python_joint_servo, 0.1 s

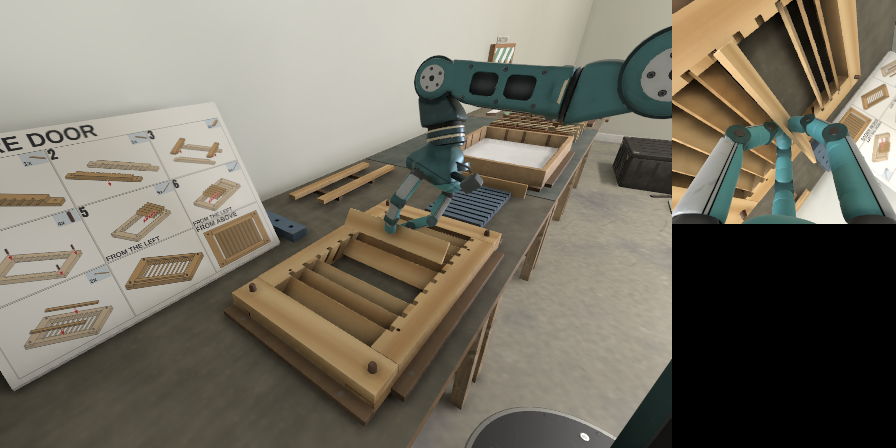R joints 30 13 80 12 -111 -28, 456 -109 80, 50 27 -82, 87 -17 47, 2, tips 0 -7 151, 12 7 152, -6 3 152. Torso joints 835. Base. Camera 475 393 357, 15 -86 -48, -99 -16 -2
arm.servo_j([0.520, 0.219, 1.403, 0.207, -1.938, -0.491])
arm.gripper.move(0.002)
arm.move_thumb(0.000, -0.007, 0.151)
arm.move_index(0.012, 0.007, 0.152)
arm.move_middle(-0.006, 0.003, 0.152)
torso.move(0.835)
base.move(0.000, 0.000, 0.000)

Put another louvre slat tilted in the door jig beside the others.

arm.servo_j([0.451, 0.242, 1.292, 0.303, -1.860, -0.437])
arm.gripper.move(0.003)
arm.move_thumb(0.000, 0.006, 0.144)
arm.move_index(-0.006, -0.004, 0.140)
arm.move_middle(0.013, -0.008, 0.139)
